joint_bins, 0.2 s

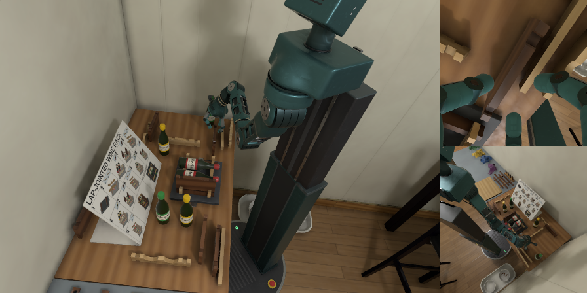R joints 108 26 84 39 -98 114, 0 -453 125, 0 1 -100, -85 53 1, 48, tips 0 -32 152, 28 16 152, -28 16 153. Torso joints 773. Base. Camera 568 420 1026, -40 -58 -71, -87 49 10

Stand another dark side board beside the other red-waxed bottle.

130 130 120 129 132 123 83 128 128 128 128 128 128 128 128 128 128 128 128 128
